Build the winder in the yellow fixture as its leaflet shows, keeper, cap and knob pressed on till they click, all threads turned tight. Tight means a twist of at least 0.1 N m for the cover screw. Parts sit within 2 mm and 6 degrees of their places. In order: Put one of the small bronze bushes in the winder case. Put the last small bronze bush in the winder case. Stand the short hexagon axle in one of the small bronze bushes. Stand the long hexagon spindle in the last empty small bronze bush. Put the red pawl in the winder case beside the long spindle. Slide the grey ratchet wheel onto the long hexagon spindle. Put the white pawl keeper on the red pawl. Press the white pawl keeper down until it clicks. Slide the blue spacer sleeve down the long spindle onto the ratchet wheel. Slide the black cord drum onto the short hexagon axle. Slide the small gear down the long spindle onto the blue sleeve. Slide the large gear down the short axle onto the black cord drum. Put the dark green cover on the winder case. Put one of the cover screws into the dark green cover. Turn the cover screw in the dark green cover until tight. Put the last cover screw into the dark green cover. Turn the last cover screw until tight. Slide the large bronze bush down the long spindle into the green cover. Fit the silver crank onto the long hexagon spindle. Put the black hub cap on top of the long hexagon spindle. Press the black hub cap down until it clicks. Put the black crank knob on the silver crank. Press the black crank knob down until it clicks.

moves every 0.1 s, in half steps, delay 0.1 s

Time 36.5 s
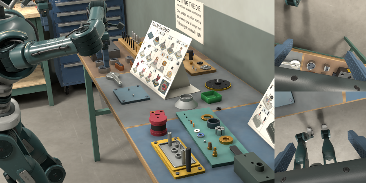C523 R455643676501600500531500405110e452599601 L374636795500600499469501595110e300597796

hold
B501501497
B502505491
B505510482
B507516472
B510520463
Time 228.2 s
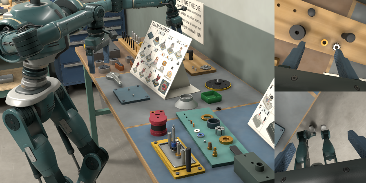C523 R453643661500600500460500408110e402599605 L545676855519598509537501407061e460618837

B482521500
B486518500
B489513500
B493508500
B497504500
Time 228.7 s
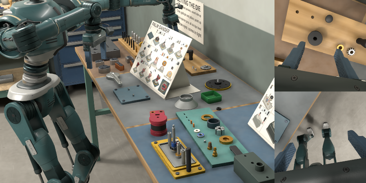C523 R449643674501600499460500408110e398599620 L541676868519598509537501407061e456618852

hold
hold
hold
hold
hold
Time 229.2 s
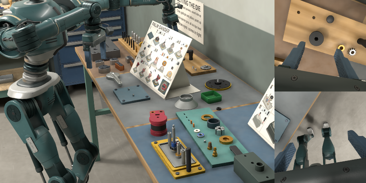C523 R449643674501600500460500408110e398599620 L541676868519598509537501407061e456618852

L504516507e504514495
L506536515
L506556515
L504566511
L501558506
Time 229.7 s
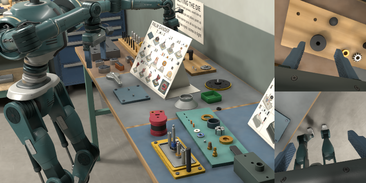C523 R449643674501600500460500408110e398600620 L542687870519598509537501407061e459623849

L501542502
L500522500
hold
hold
hold
L500512500
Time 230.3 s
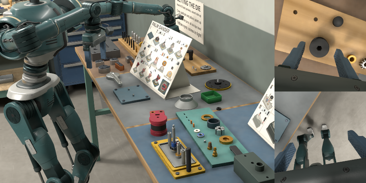C523 R449643674501600500460500408110e398600620 L542692871519598509537501407061e460625848

L501526502
L501530502
L500524500
L500512500
L500506500
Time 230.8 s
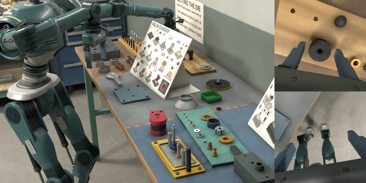C523 R449643674500600500460500408110e398600620 L542698871519598509537501407061e461627847

hold
hold
L499498498499500498460
L499498498499500498460
L500500500500500500460
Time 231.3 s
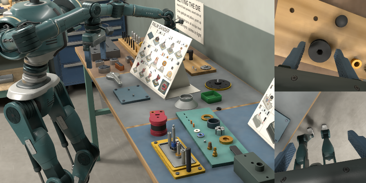C523 R449643674500600500460500408110e398600620 L542699871519598509537501407057e461627847

L501500502500498500460
L501500502500500500490
L500500500500500500490
L500500500500500500490
L500500500
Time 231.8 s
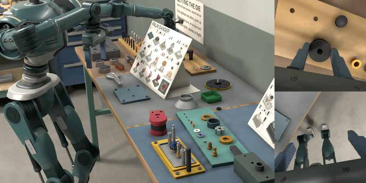C523 R449643674501600500460500408110e398600620 L542698871519598509538501407044e461627847

hold
hold
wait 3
L500482500
L500462500
L500440500
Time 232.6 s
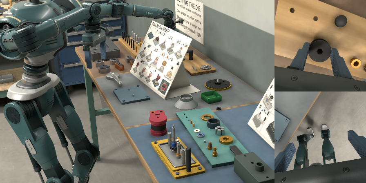C523 R449643674500600500460500408110e398600620 L542697871519598509537501407044e460627847

L500424500
L500418500
L500422500
L500438500
L500456500
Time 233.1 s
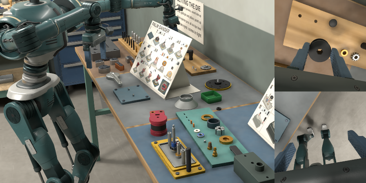C523 R449643674500600500460500408110e398600620 L542677871520598509538501407044e458620850

L500478500
L500494500
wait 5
L501500497
hold
L500500500
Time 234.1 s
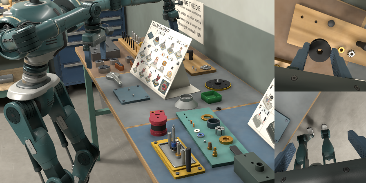C523 R449643674500600500460500408110e398600620 L542671870520598509538501407044e458619850

hold
hold
B502497500
B506493500
B510489500
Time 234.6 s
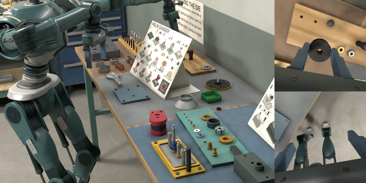C523 R450643673501600499460500408110e398600618 L543672869520598509538501407044e458619849

B513485500
B517481500
B520476500
B523473500
B525470500
